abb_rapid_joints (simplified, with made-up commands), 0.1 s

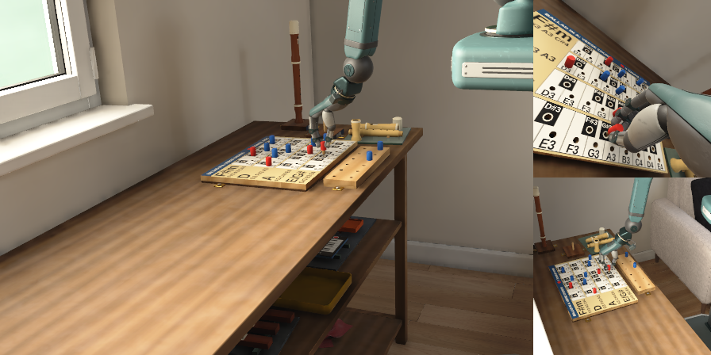R joints 16 59 111 -27 0, 566 -127 838, 0 0 -100, 96 -28 0, 7, tips 15 35 124, 24 57 125, 6 57 125. Torso joints 764. Base. Camera -202 1444 1318, 49 -81 -31, -86 -50 -7
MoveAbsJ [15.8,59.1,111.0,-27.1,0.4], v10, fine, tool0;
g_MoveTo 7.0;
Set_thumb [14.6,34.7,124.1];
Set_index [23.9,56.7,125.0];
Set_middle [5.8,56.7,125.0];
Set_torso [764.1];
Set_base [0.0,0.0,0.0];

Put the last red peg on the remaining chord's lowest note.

MoveAbsJ [15.7,59.8,110.6,-27.2,0.1], v30, fine, tool0;
g_MoveTo 0.0;
Set_thumb [15.4,45.8,120.8];
Set_index [22.4,50.3,122.6];
Set_middle [5.7,51.7,122.9];
